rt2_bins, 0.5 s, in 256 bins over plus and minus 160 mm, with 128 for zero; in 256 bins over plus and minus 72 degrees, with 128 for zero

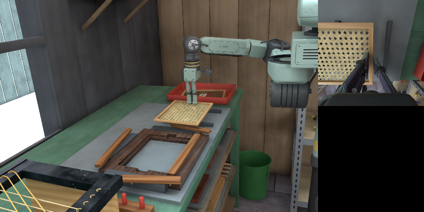R 614 -215 92, 2 0 -100, 0 -100 0, 11. Base. Camera 234 996 505, 39 -86 -32, -92 -39 -8

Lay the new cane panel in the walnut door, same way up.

0 133 222 128 129 126 128 254 128 128 128
